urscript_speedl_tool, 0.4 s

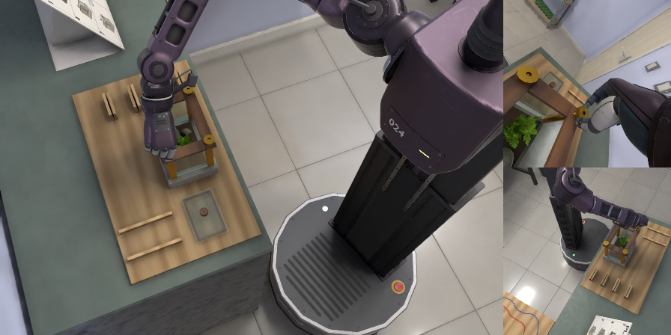R -162 1019 501, -19 98 -6, 25 -1 -97, 11, tips 12 22 105, 13 54 105, 6 38 53, -8 36 47, -18 35 43. Base. Camera 2066, 2 91 42, 100 -2 0

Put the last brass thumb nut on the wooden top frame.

speedl(in_tool([0.001, -0.003, 0.010, 0.15, -0.01, 0.62]), a=5)
rq_move(255)
set_thumb([0.000, 0.000, 0.000])
set_index([0.000, 0.000, 0.000])
set_middle([0.000, 0.000, 0.000])
set_ring([0.000, 0.000, 0.000])
set_little([0.000, 0.000, 0.000])
set_base([0.000, 0.000, 0.000])
